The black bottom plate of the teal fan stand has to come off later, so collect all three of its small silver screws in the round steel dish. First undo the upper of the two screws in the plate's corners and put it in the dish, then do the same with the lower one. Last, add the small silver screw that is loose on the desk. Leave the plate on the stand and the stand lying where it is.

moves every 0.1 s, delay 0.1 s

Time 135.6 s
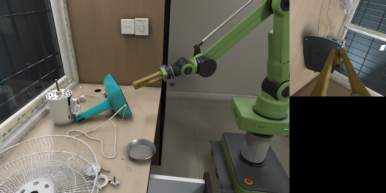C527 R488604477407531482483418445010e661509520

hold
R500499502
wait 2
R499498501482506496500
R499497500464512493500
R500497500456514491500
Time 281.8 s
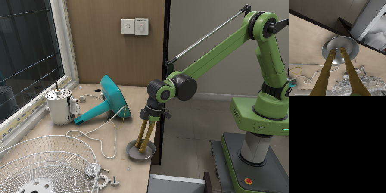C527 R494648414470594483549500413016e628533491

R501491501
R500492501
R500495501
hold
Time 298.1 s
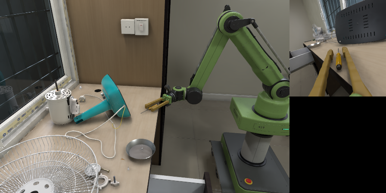C527 R506647497428500430430500572032e615537540

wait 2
R500500501
R500501501
hold
R500499501
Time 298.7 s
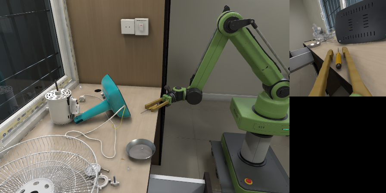C527 R506648497428500430430500572032e614538540

hold
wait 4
R500500501500500500468
hold
hold
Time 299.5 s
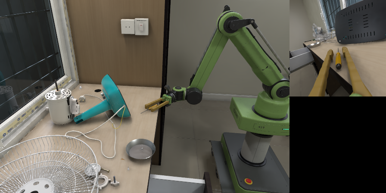C527 R506648497428500430430500572032e614538540

hold
hold
hold
hold
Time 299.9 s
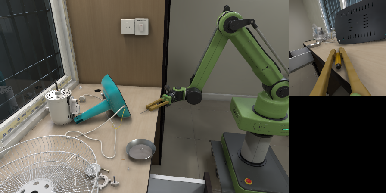C527 R506648497428500430430500572010e614538540

hold
hold
hold
R500488501
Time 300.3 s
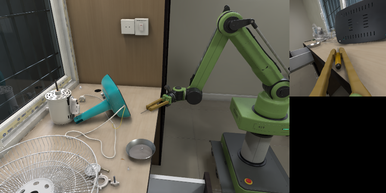C527 R506648497428500430430500572010e614538540

R500477500501500499500
R501475498504502495500
R500480495507505492500
R501486493510507489500
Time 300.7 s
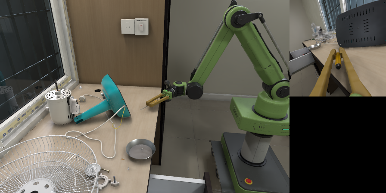C527 R506640496427506432431500573010e622531539

R500492492511507488500
R500494492512508488500
R500495492513510489500
R500495491514512492500
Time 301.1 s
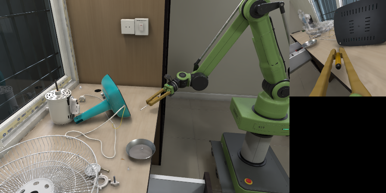C527 R506637492424530443440499580010e639519533

R498496491513512495500
R497496491513512499500
R497497491512511503500
R496498491511510506500
